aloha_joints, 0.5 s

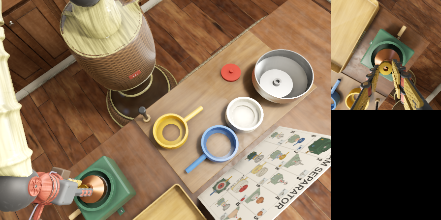R joints 31 28 10 84 -1 57 -162, 576 -356 239, -1 1 -100, -75 -66 0, 31. Torso joints 190. Camera 764 -96 939, -34 10 -94, 54 83 -11
[0.542, 0.492, 0.181, 1.473, -0.020, 0.999, -2.826, 0.23, 0.190]

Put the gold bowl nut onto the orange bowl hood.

[0.548, 0.484, 0.189, 1.488, -0.020, 0.984, -2.831, 0.15, 0.190]
